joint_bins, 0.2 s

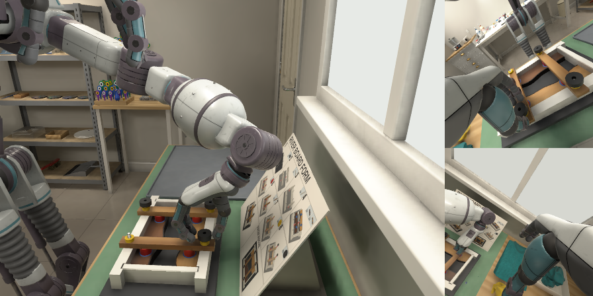R joints 74 94 -43 125 -96 76 -146, 498 -462 532, 0 0 -100, 100 0 0, 119, tips 21 -14 152, 30 130 154, 6 130 155. L joints 80 -20 -93 25 106 -101 -134, 620 -256 107, -1 0 -100, 100 0 -1, 37, tips 24 -28 153, 33 -86 154, 9 -86 154. Torso joints 560. Base. Camera 699 -873 561, -5 93 -36, 100 5 -1

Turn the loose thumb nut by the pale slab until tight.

128 128 128 128 128 128 128 255 128 128 128 128 128 128 128 128 128 128 127 129 125 129 127 127 91 127 127 128 128 128 128 128 128 128 128 128 128 128
